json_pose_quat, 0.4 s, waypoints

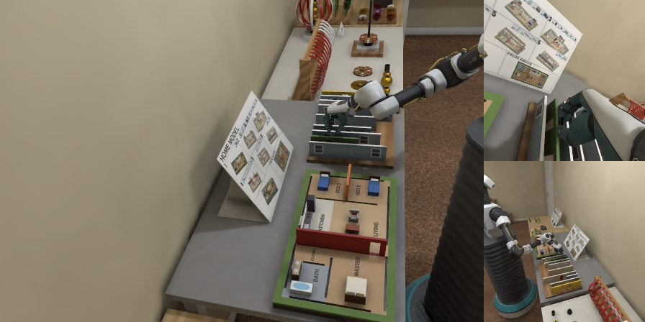R 366 -508 138, 6 -11 -99, 61 -79 13, 14, tips 15 32 124, 24 62 126, 6 61 125, -9 40 65, -21 39 60. Base. Camera 909 710 1078, -11 -77 -62, -96 24 -12
{"arm": {"position": [0.366, -0.508, 0.138], "rotation": [0.062, 0.945, 0.322, 0.013], "gripper": 0.014, "thumb": [0.015, 0.032, 0.124], "index": [0.024, 0.062, 0.126], "middle": [0.006, 0.061, 0.125], "ring": [-0.009, 0.040, 0.065], "little": [-0.021, 0.039, 0.060]}, "base": [0.000, 0.000, 0.000]}

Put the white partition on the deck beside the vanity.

{"arm": {"position": [0.326, -0.613, 0.137], "rotation": [0.064, 0.993, 0.103, 0.004], "gripper": 0.013, "ring": [-0.009, 0.040, 0.066], "little": [-0.021, 0.039, 0.059]}}
